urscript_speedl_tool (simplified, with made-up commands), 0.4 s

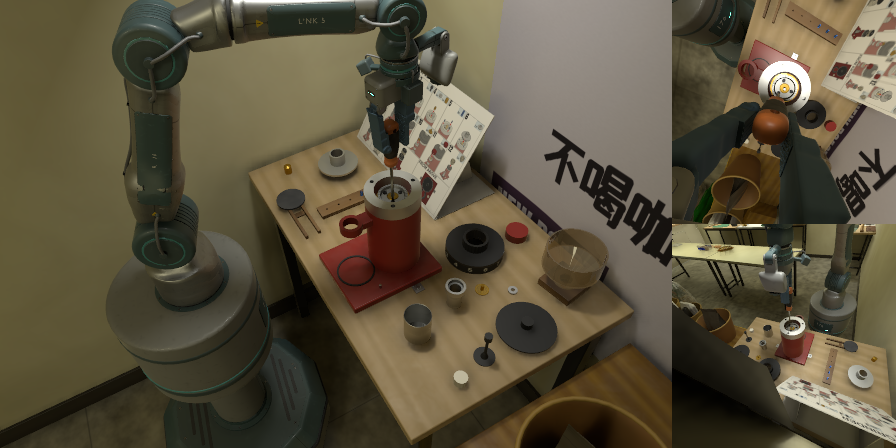R 61 603 780, 0 100 1, 82 -1 57, 31. Base. Camera 980, -7 73 68, 100 10 0

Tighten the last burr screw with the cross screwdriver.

speedl(in_tool([-0.011, -0.008, 0.000, 0.01, 0.00, 0.81]), a=5)
rq_move(195)
set_base([0.000, 0.000, 0.000])
